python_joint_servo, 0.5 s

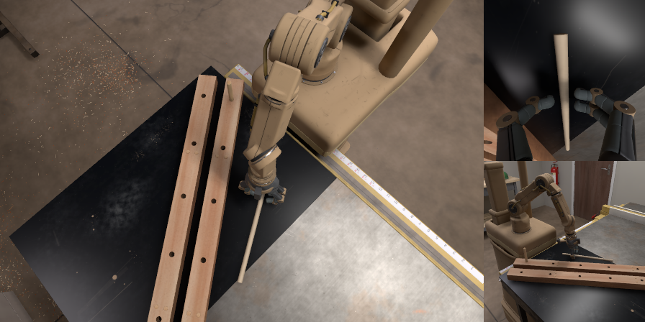R joints -19 44 109 11 21 -122, 373 134 8, 12 14 -98, -51 86 6, 24, tips 0 -20 108, 10 19 109, -10 19 109. Torso joints 493. Camera 494 240 815, -18 -25 -95, -72 70 -5
arm.servo_j([-0.340, 0.771, 1.902, 0.199, 0.369, -2.123])
arm.gripper.move(0.024)
arm.move_thumb(0.000, -0.020, 0.108)
arm.move_index(0.010, 0.019, 0.109)
arm.move_middle(-0.010, 0.019, 0.109)
torso.move(0.493)

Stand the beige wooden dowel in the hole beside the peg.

arm.servo_j([-0.341, 0.794, 1.901, 0.224, 0.340, -2.134])
arm.gripper.move(0.009)
arm.move_thumb(0.000, -0.014, 0.108)
arm.move_index(0.010, 0.010, 0.109)
arm.move_middle(-0.010, 0.010, 0.109)
